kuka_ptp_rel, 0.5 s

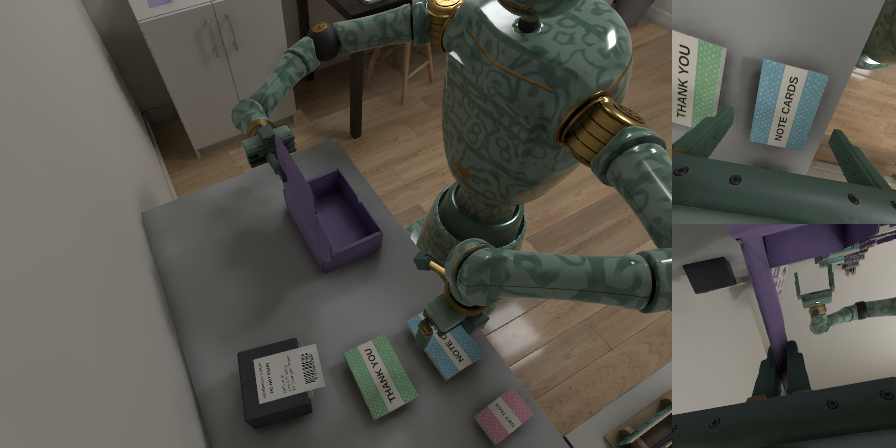R joints 90 33 -89 64 -21 71 59, 624 -58 160, -1 100 0, -100 -1 -1, 8. L joints 128 64 -117 103 -110 100 -82, 496 359 92, 0 -1 -100, -100 -5 0, 110. Torso joints 239. Base. Camera 781 513 799, -24 -52 -82, -89 46 -3

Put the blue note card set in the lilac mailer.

R: GRIP(0.0)
L: PTP_REL {A1 -5.35, A2 0.96, A3 -0.27, A4 0.27, A5 -1.09, A6 -5.81, A7 2.34}
L: GRIP(110.0)
